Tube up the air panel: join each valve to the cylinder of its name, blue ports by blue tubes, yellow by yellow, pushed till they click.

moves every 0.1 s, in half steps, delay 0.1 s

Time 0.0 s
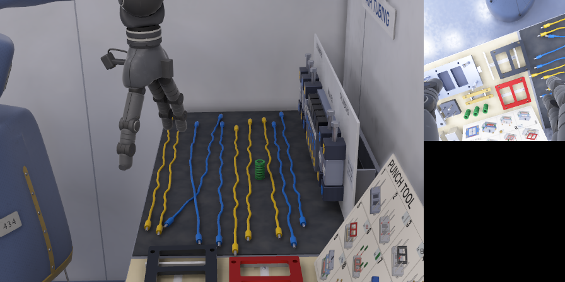C524 R470617525499600501540500592152t500408677i515590678m485590678e358547516

R499498503
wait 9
R497494503
R499490503e501494497
R500482504e503486497
R500474504e504478494
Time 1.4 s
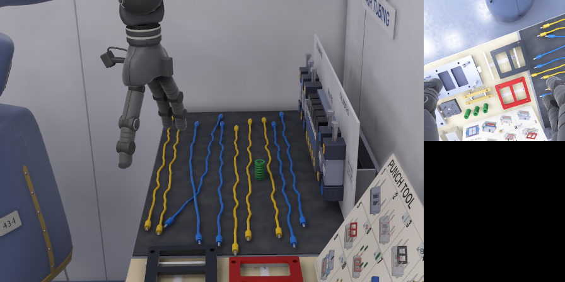C524 R470615525499600501540500592152t500408677i515590678m485590678e358545517

R499468503e502470495
R499460503e502464495
R497454503e502460499
R497448503e503458507
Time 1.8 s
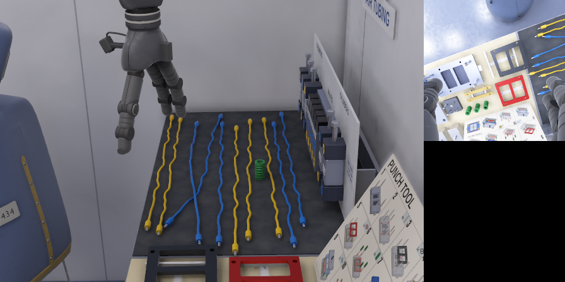C524 R470607525499600501540500592152t500408677i515590678m485590678e358537517

R499448503e504458509
R500454504e503460503
R499458503e503462497
R499458503e503462497
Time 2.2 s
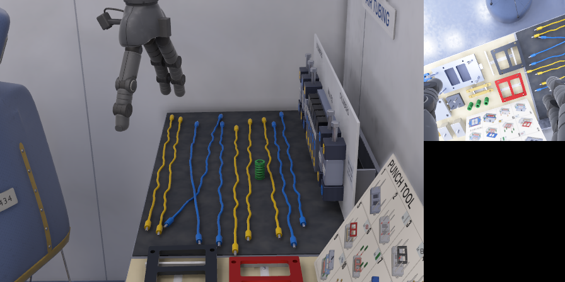C524 R470598525499600501540500592152t500408677i515590678m485590678e358530519

R499456503e503460497
R498456505e503460497
R498454505e502460499
R499458503e503460497
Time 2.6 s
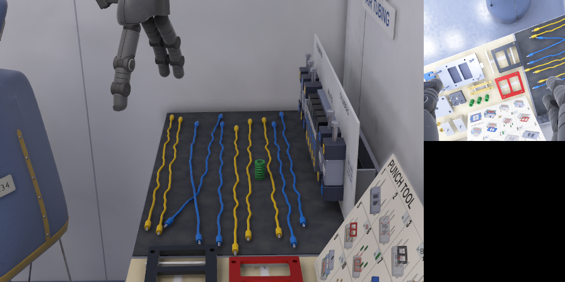C524 R470588525499600501540500592152t500408677i515590678m485590678e359519519

R499456503e503460497
R499458503e502460495
R497456503e504460498
R497456503e504460498
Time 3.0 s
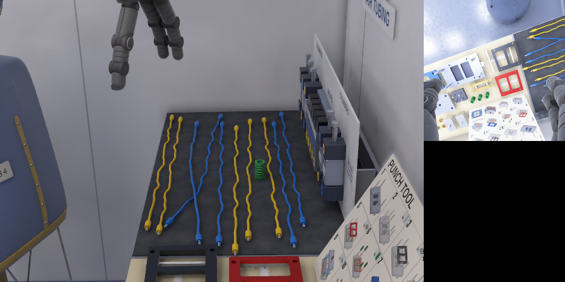C524 R470580525499600501540500592152t500408677i515590678m485590678e358512519

R500458504e503460497
R500456504e503460497
R497456503e502460495
R497454503e503460497
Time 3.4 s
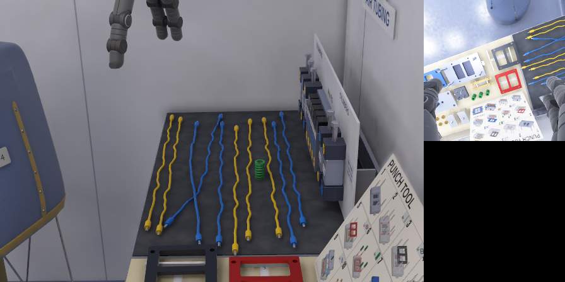C524 R470571525499600501540500592152t500408677i515590678m485590678e359503519

R499458503e505460496
R500456504e503460497
R500456504e504460498
R497458503e502462495
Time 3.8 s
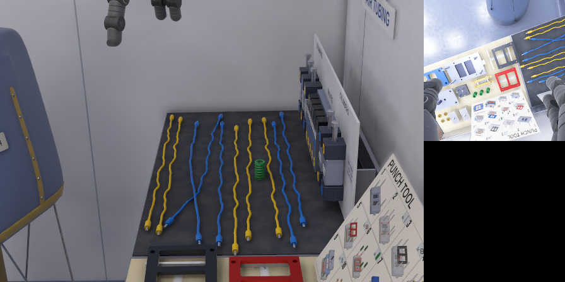C524 R470561525499600501540500592152t500408677i515590678m485590678e359494519

R497460503e502462495
R499458503e503462497
R500458504e505462496
R498458505e505462496
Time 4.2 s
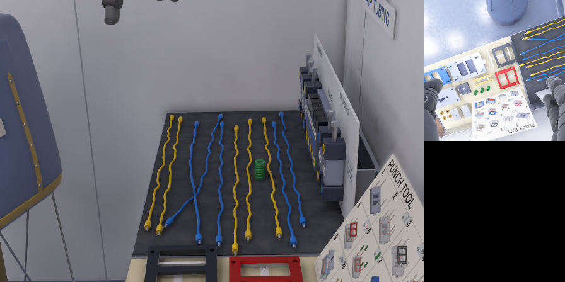C524 R470553525499600501540500592152t500408677i515590678m485590678e358485519

R497458503e503462497
R497456503e502462499
R500458504e504462498
R500458504e504462498
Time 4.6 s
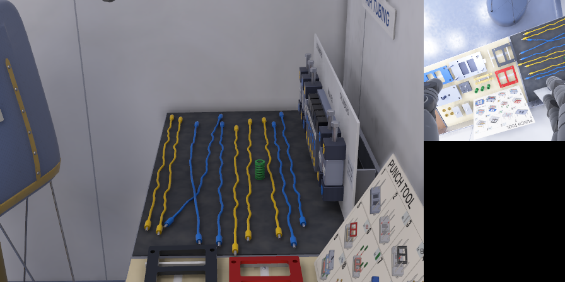C524 R470543525499600501540500592152t500408677i515590678m485590678e358474519

R499460503e504462494
R497466503e501464484
R497474503e502470481
R497482503e503482488
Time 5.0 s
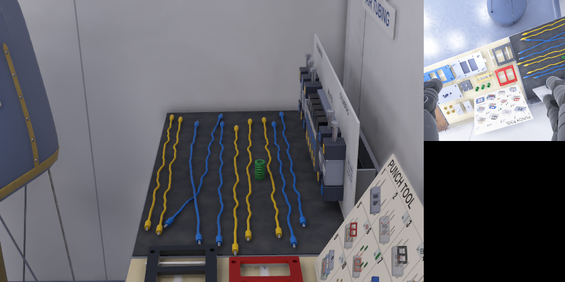C524 R470537525499600501540500592152t500408677i515590678m485590678e358468518

R500490504e503492497
R500494504e504500500
hold
hold
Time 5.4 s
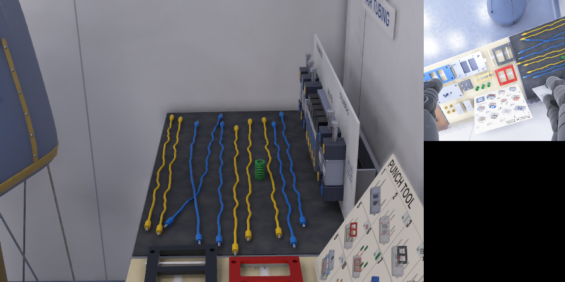C524 R470535525499600501540500592152t500408677i515590678m485590678e358465516

hold
R514500502497500495500t500505500i500495500m500495500e501502493
R531506501495500489500t500512500i500488500m500488500e505508478
R543520498492500484500t500511500i500489500m500489500e507518448
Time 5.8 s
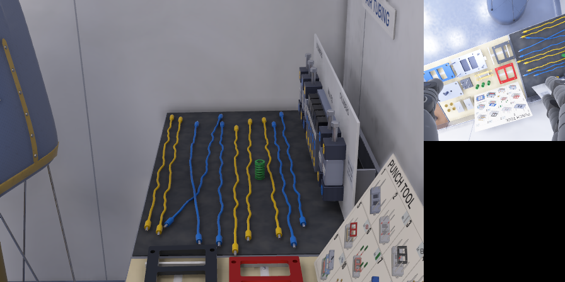C524 R473536524501600499540500592152t500411677i515587679m485587679e358465516

R551534496490500478500t500510499i500490499m500490499
R553544495489500472500t500507499i500490499m500490499
R550550499488500468500t500506500i500489500m500489500
R547552500486500465500t500506500i500488500m500488500e500540414
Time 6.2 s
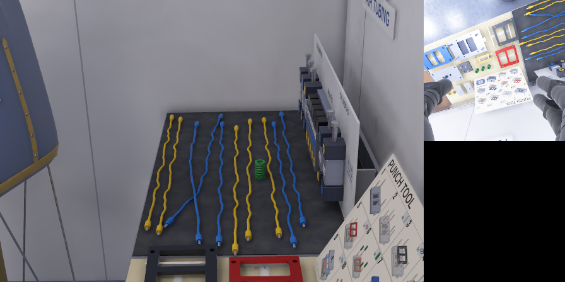C524 R484544522517598491541501591125t500425676i515572678m485572678e360470504

R546554503486500465500t500507500i500488500m500488500e513550410
R542552500488500468500t500508500i500488500m500488500e521552417
R538550500490500474500t500508500i500488500m500488500
R529542502493500479500t500508500i500488500m500488500
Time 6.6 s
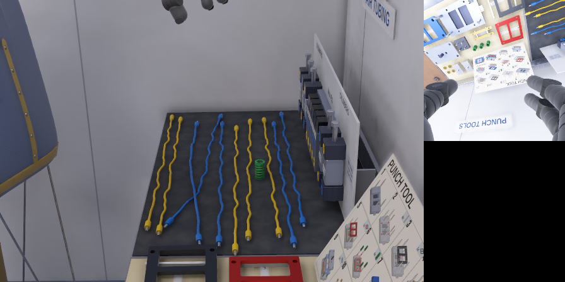C524 R496558521540589481541501591099t500434677i515556678m485556678e363480486

R521534503495500485500t500509500i500488496m500488496
R515522504497498488500t500509500i500488490m500488490
R510516502497498493500t500510500i500487484m500487484e514520474
R505508502t500509500i500488486m500488486e512518479
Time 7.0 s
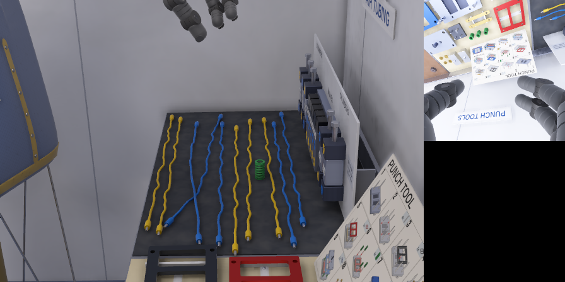C524 R500564521548585478541500591071t500445677i515539668m485539668e366483482

Rt500511494i500489492m500489492
Rt500512488i500490497m500490497
Rt500512484i500489499m500489499
Rt500512488i500494500m500494500
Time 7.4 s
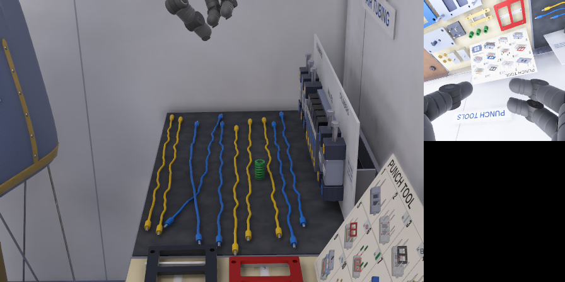C524 R500564521548585478541500591046t500459668i515527660m485527660e366484481

Rt500509493i500495500m500495500
R499496503t500507497
R498496505t500506499
Rt500505500
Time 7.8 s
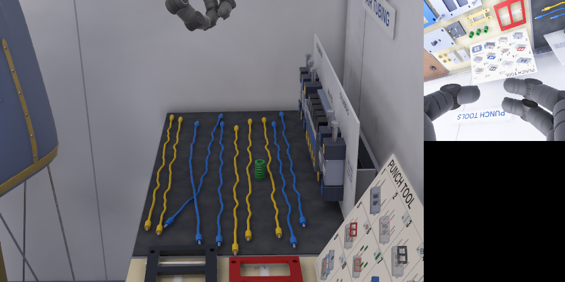C524 R500564521548585478541500591029t500470658i515521660m485521660e366484481

R498496505t500502500
Rt500504499i500497499m500497499
Rt500504500i500499500m500499500
Rt500504499i500498499m500498499 B499502501
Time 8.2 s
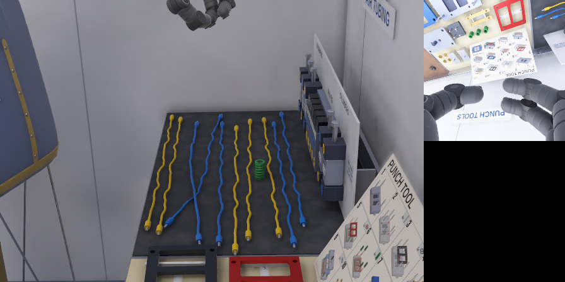C524 R500564521548585478541500591021t500475658i515519660m485519660e366484481

Rt500507498i500495498m500495498 B496509506
Rt500501500i500501500m500501500 B492518512
Rt500500501 B488527518
Rt500498502 B483535524
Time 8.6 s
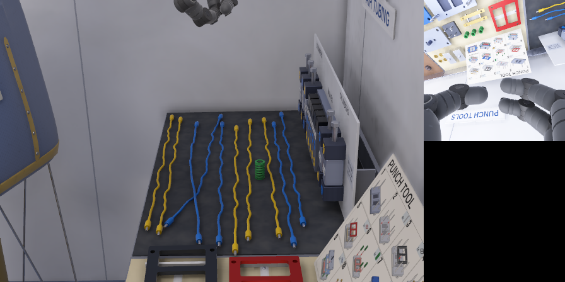C524 R502564530549585480538500592016t500479657i515518659m485518659e369484486

Ri500502501m500502501 B479543529
B477550533
B474554536
B472558538
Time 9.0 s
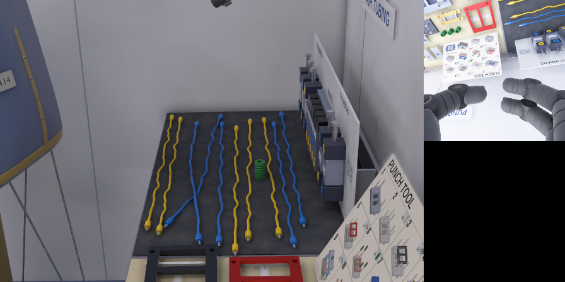C524 R510564574551585485528500596020t500478659i515520660m485520660e382484517

B471560540
B471560541
B471559540
B473557538
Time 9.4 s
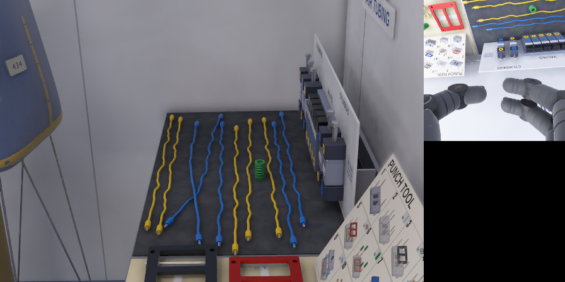C524 R512564618552585490518500598020t500478659i515520660m485520660e390484543

B475554536
B477548532
B480541528
B484534523
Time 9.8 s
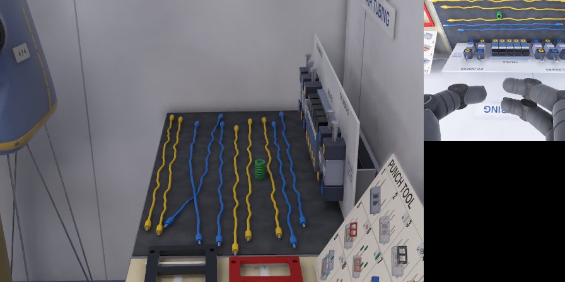C524 R510564660553585495508501600020t500478659i515520660m485520660e397484574

B489525516
B493516510
hold
hold
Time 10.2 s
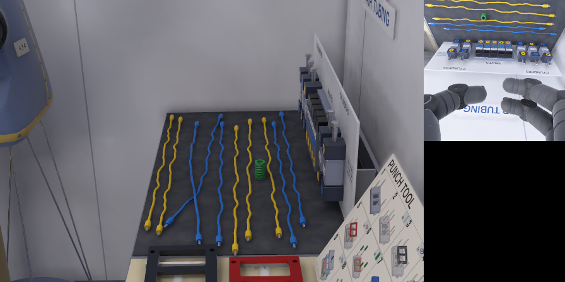C524 R508564678553585498503501600020t500478659i515520660m485520660e399484589

hold
hold
hold
hold
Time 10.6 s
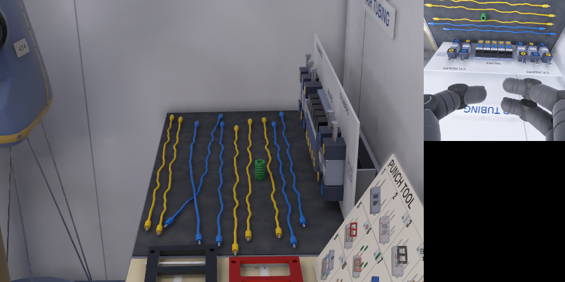C524 R508564677553585498503500600020t500478659i515520660m485520660e399484590

hold
hold
hold
R500514500500496500500t500492500i500508500m500508500
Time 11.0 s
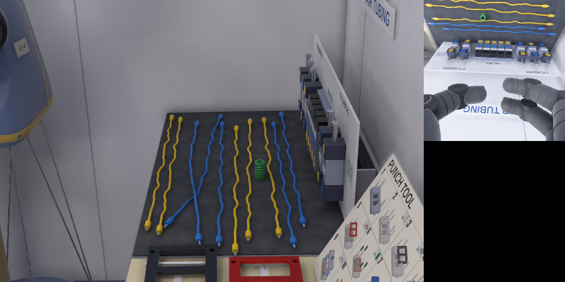C524 R508564677553585498503500600020t500478659i515520660m485520660e399484590

R505534497499490503500
R511556490497484503500
R514572487497480503500e529538462
R516586486496474506500e532544459
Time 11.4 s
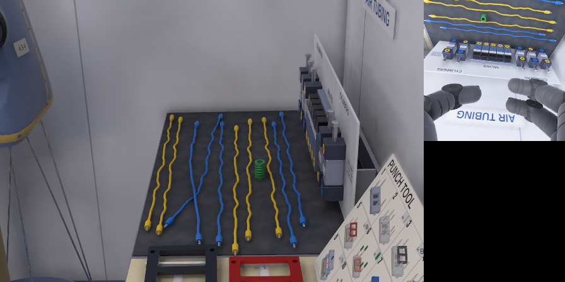C524 R510576675551586502492502600035t500470659i515528660m485528660e404490584

R517594483494468507500e536554455
R518598483494464507500e538558454
R519592484494464505500e535556457
R517588483494464505500e534552464
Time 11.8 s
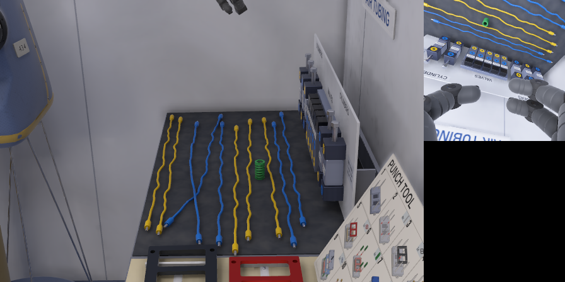C524 R514595672545589510470504595036t500470659i515528660m485528660e410498578

R515586484492466506500e534550469
R516584486491466504500e535548475
R516584488493464503500
R517584485493464503500e544572466
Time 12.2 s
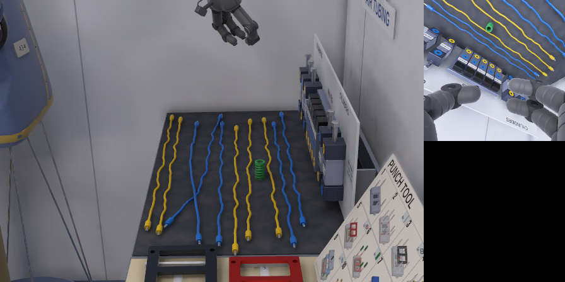C524 R518616668537591516443508582036t500470659i515528660m485528660e419510572

R517584483491466504500e546574470
R517586483490464502500e542564481
R516586486489464501500e543572478
R516588486491466500500e542574481
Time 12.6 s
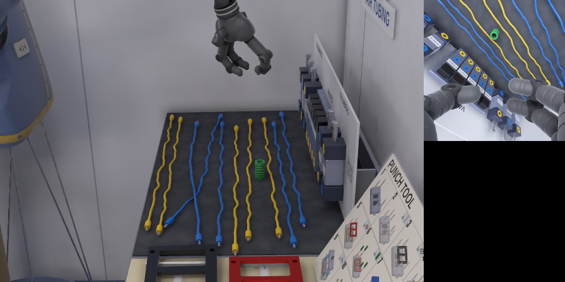C524 R522633664531593519425511565036t500470659i515528660m485528660e426521568

R517594483491466500500e538560491
R517598485491466500500e536550501
R516600488491468500500e537548505
R514602487492472497500e538554507
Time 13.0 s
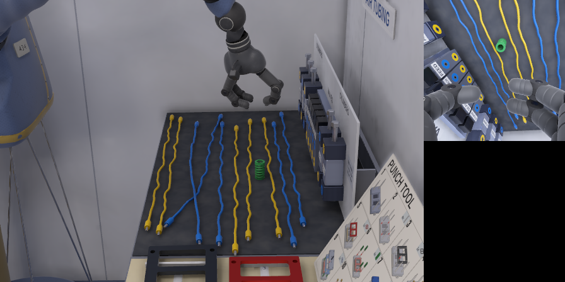C524 R526658661524595520409515540036t500470659i515528660m485528660e437536567

R514598487494480496500
R508588490497490499500e528576485
R505574491e525594473
R504560494e519588474
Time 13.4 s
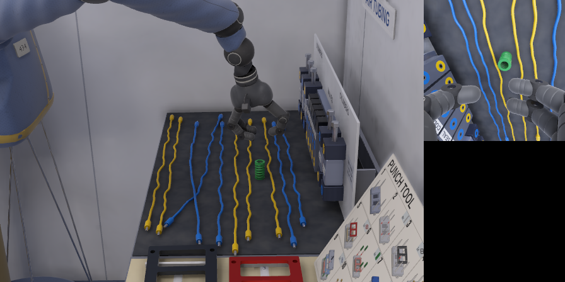C524 R529676658523595520406516530036t500470659i515528660m485528660e442546567

R500546500e514560487
R499532503
R499520503
hold
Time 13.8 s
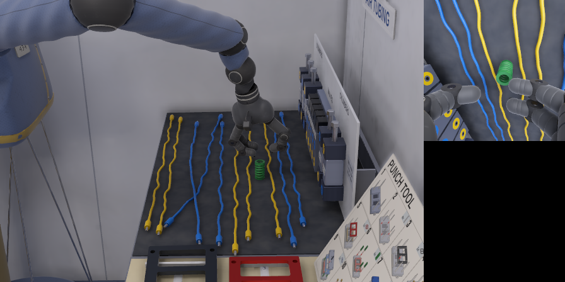C524 R529686658523595520406516530036t500470659i515528660m485528660e445559564

R498500501
hold
hold
R493512503
R488528503
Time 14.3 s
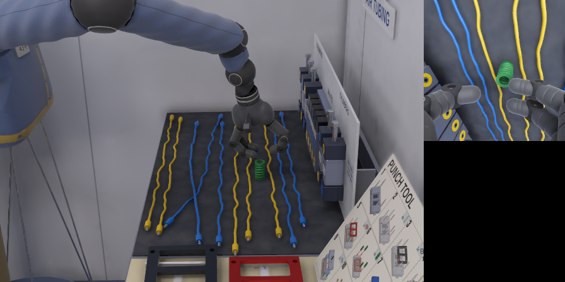C524 R529687658523595520406516530036t500470659i515528660m485528660e446560563

R488538503
R495538503
R496532502
R496524502
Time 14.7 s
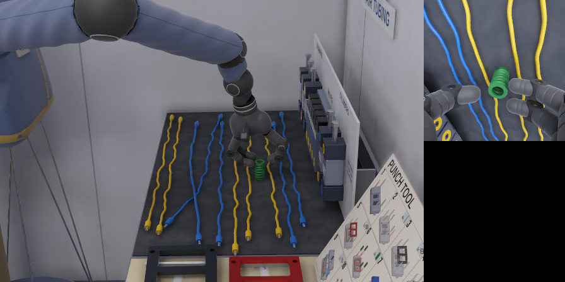C524 R528696658523595520406516530036t500470659i515528660m485528660e447565563

R498514501e506512504
R499508503e503506503
hold
R497498503
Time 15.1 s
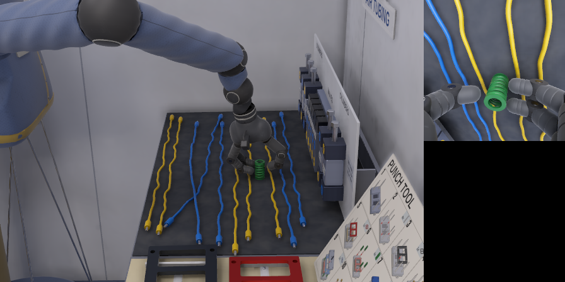C524 R528699658523595520406516530036t500470659i515528660m485528660e448566564

hold
hold
Rt500506500i500496500m500496500
Rt500507500i500495500m500495500
Ri500495500m500495500
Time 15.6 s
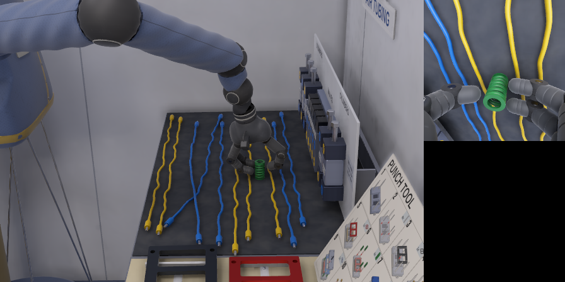C524 R528699658523595520406516530032t500473659i515527660m485527660e448566564

Rt500503500i500495500m500495500
Rt500502500i500495500m500495500
Rt500497500i500500499m500495500
R498498501i500501500m500495500
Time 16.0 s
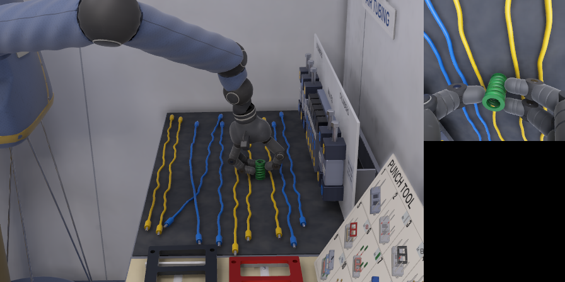C524 R528699658523595520406516530023t500476659i515523661m485521660e448566564

Rm500495500
Rm500495500
Rm500495500
Rt500502500i500499500m500499500
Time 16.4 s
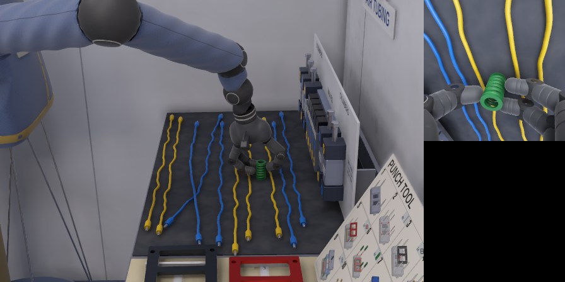C524 R528699658523595520406516530024t500473659i515523660m485516660e448566564

Rt500505499i500497499m500499499
Rt500506498
Rm500498498
R498494501t500504498i500496498m500496498
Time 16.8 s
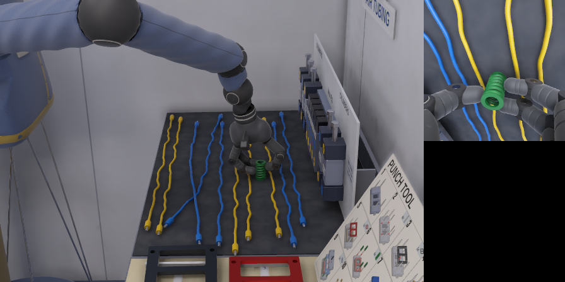C524 R528699658523595520406516530019t500477658i515522660m485515660e448566564

R498478496t500504499
R498462490t500504499i500495498
R497448470
R497444446t500504499i500494498m500497499e462474465
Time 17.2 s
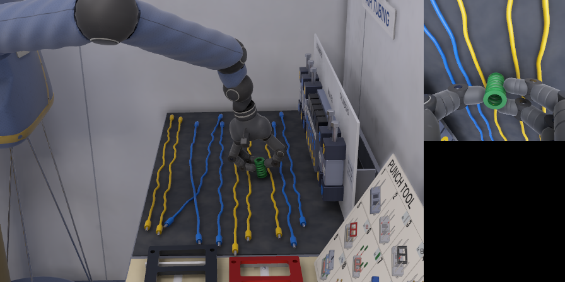C524 R528696657523595520406516530016t500478658i515521660m485513659e446565562

R498448424500502500500t500505499m500496499e451480452
R499456408500504500500t500506498i500493498e445508438
R501468398500512500500i500492497m500496498e442530432
R504476395498520501500
